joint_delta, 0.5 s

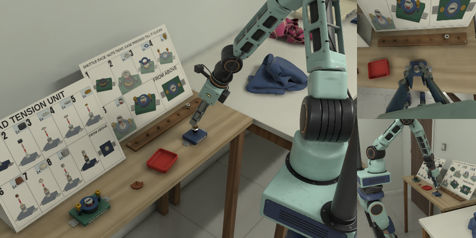R joints 61 43 38 122 111 -10 24, 493 -176 87, 39 6 -92, 13 -99 -1, 20. Torso joints 429. Base. Camera -171 921 1035, 45 -67 -60, -83 -56 0

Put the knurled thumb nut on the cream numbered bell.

R489501487499493508509515 B500500500
